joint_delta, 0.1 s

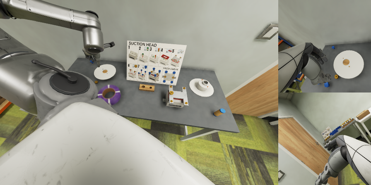R joints 165 91 113 140 -61 -88 -116, 378 -478 326, 94 30 -17, 31 -95 7, 104, tips 9 -10 133, 25 112 135, 7 113 135, -11 113 131. L joints 59 119 -72 135 -121 90 -63, 325 564 229, -3 16 -99, -18 -97 -15, 41, tips 14 -22 134, 26 -79 135, 7 -79 135, -11 -44 72. Torso joints 783. Base. Head 38 57. Camera 108 43 619, 43 34 -83, 62 -79 0

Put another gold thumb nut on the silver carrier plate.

R500500500500501500500500 L579538403491511486505499t500500500i500500500m500500500r500500500 B500500500 E499500
